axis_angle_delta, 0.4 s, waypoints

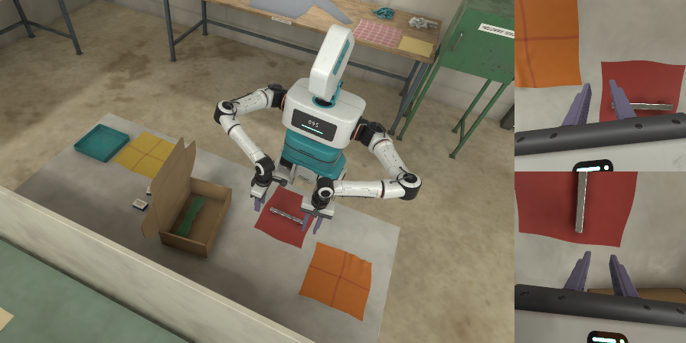R 474 -62 104, 0 0 -100, 100 7 0, 38. L 463 176 94, 11 0 -99, 25 -97 3, 38. Base. Camera 1275 281 1327, -59 -28 -75, -49 87 7

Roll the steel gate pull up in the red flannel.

right position: 1.2 0.6 -1.9; rotation: 0.30 -0.91 0.28 0.1
left position: 0.9 0.0 -1.2; rotation: -0.02 0.16 0.99 25.3
base: 0.0 0.0 0.0
